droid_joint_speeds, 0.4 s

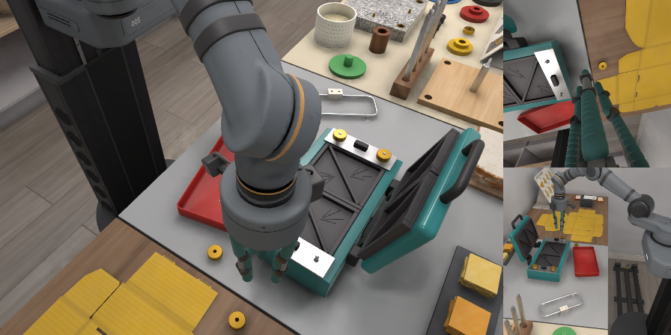R joints 33 -9 57 65 -18 67 -74, 625 -284 118, 1 0 -100, 51 -86 0, 32. Torso joints 803. Base. Camera 748 -508 647, -35 54 -77, 84 55 1

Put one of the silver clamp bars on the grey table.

[-0.19, -0.12, -0.12, 0.32, 0.07, -0.25, 0.47, 0.76, 0.000, 0.000, 0.000, 0.000]
